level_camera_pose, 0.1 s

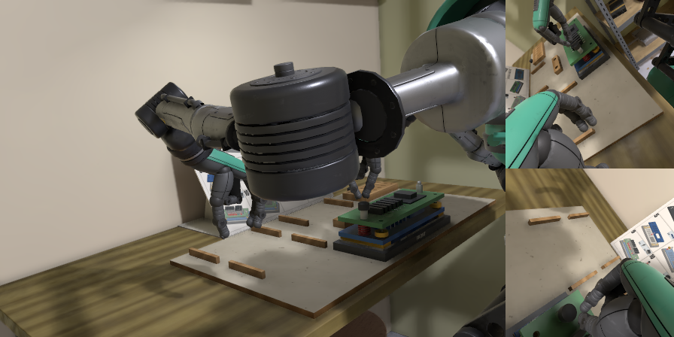R 199 245 947, 0 100 0, -95 0 31, 0, tips 15 39 124, 18 54 126, 6 44 69, -10 41 61, -22 40 55. L -42 227 740, 0 100 0, -72 0 -69, 48, tips 15 -15 124, 23 -78 125, 7 -78 126, -10 -40 66, -21 -39 59. Base. Camera 1178, -2 18 98, 100 9 0
R550561487500600500405500531000t500500500i500500500m500500500r500500500l500500500 L490557435500600500428500431048t500500500i500500500m500500500r500500500l500500500 B500500500

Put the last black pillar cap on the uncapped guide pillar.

R551563497499600501410499544022t500481500i498520500m500500504r499501503l500499504 Lr500500499
